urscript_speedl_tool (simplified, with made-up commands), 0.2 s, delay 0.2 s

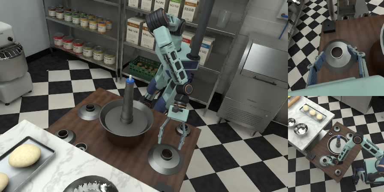R 222 769 647, -18 76 -63, -97 -2 25, 88. Base. Camera 866, 7 60 79, 99 -12 0

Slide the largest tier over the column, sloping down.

speedl(in_tool([0.000, 0.000, 0.000, 0.00, 0.00, 0.00]), a=5)
rq_move(92)
set_base([0.000, 0.000, 0.00])
